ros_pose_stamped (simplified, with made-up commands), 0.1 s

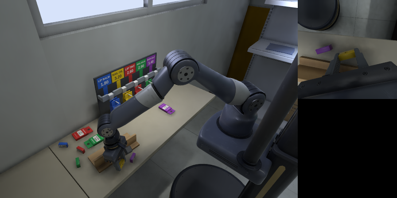R 347 474 34, -16 -7 -99, -38 92 -1, 39. Base. Camera -53 747 737, 54 -60 -59, -73 -68 2
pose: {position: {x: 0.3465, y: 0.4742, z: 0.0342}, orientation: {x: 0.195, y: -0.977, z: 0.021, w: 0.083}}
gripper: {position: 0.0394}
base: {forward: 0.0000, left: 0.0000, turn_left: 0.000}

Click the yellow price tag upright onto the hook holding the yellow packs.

pose: {position: {x: 0.3541, y: 0.4557, z: 0.0654}, orientation: {x: 0.068, y: -0.994, z: 0.033, w: 0.075}}
gripper: {position: 0.0297}
base: {forward: 0.0001, left: 0.0000, turn_left: 0.000}
